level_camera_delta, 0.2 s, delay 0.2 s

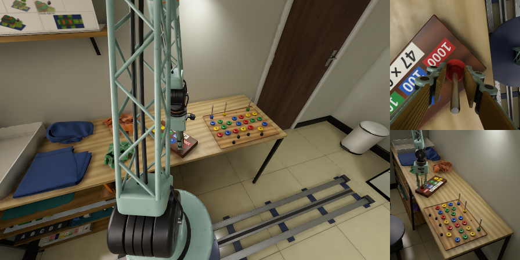R -85 662 568, 0 100 0, -3 0 -100, 35. Base. Head -108 44. Camera 727, 0 69 72, 100 0 0

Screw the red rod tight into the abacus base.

R500499500500423500500
